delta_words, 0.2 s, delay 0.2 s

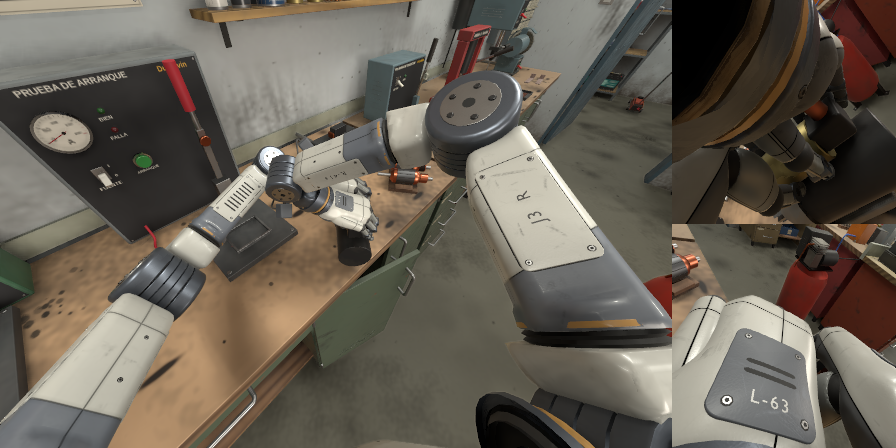R 40 400 367, 9 96 28, 100 -8 -5, 34, tips 13 25 124, 20 74 125, 3 73 125, -12 73 121, -27 88 110. L 39 393 407, 37 91 17, -92 38 -4, 40, tips 16 -20 124, 22 -74 126, 5 -75 125, -12 -74 121, -27 -71 109. Camera 1372, 0 74 67, 100 0 0

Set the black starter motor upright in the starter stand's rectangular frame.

R left 7 up 12 near 1 tipaway 1 ccw 4 close 15t505528490i500482496m501492497r500496500l500501500 L left 11 up 8 near 1 ccw 4 close 15t502469491i499519495m500509497r500502500l500500500
